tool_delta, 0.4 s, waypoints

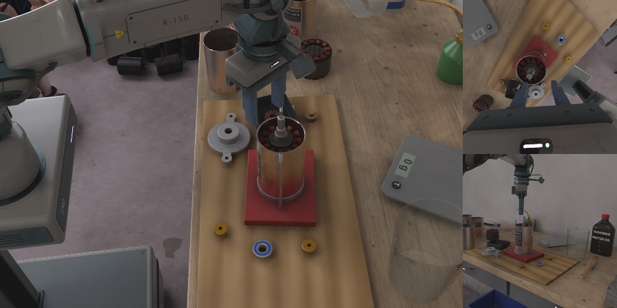R 14 630 628, 0 100 0, -76 0 -65, 46. Camera 868, -5 76 65, 100 6 0

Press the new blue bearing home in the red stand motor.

R568573536500501533500
